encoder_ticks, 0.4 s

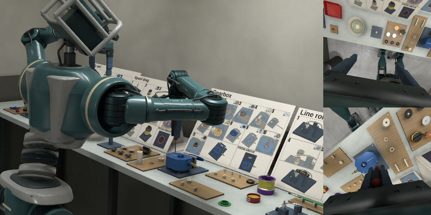R joints 87 26 -79 100 -91 100 92, 441 -70 935, 1 0 -100, 32 95 1, 20. L joints 144 61 -106 113 -54 109 -126, 330 276 1131, 0 0 -100, 0 -100 0, 110. Torso joints 326. Base. Camera -811 -1435 1416, 64 74 -20, 76 -64 5
3040,2347,1149,3185,1010,3182,3095,20,3684,2747,838,3331,1433,3287,612,110,326,0,0,2048

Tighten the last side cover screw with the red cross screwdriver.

3041,2345,1153,3182,1011,3188,3414,0,3684,2747,838,3331,1433,3288,612,110,326,0,0,2048
